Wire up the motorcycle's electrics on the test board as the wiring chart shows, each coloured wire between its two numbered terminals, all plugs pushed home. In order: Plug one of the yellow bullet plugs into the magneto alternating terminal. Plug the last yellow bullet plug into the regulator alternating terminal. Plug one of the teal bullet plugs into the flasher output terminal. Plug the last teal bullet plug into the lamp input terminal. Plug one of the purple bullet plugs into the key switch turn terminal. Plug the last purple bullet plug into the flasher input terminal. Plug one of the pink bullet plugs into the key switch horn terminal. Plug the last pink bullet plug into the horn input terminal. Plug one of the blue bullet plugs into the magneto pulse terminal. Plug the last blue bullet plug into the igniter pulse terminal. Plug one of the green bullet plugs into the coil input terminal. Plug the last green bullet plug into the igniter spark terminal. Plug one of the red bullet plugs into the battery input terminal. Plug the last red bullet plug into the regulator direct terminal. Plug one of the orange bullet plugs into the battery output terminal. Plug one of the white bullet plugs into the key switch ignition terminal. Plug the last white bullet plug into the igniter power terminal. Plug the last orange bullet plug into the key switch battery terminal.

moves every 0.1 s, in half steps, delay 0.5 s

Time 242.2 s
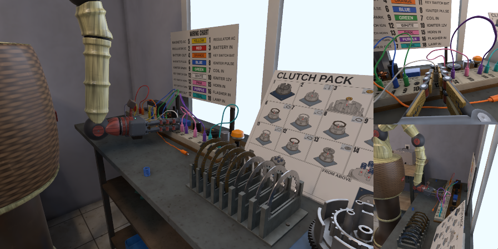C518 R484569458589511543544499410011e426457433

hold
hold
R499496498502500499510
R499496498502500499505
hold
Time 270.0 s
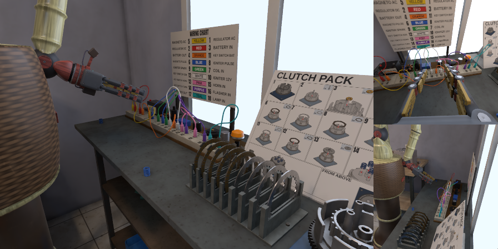C518 R452538448580542544548499412050e410407439

hold
hold
hold
hold
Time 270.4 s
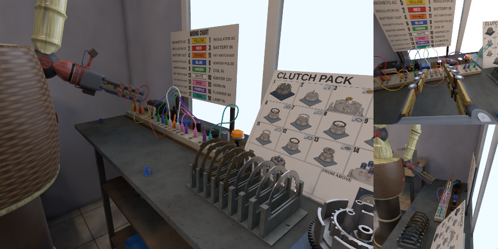C518 R452538448580542544548499412050e410407439

hold
hold
hold
hold
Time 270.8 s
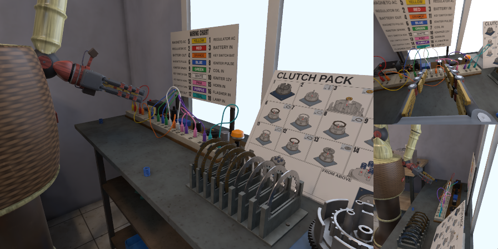C518 R452538448580542544548499412050e410407439

done
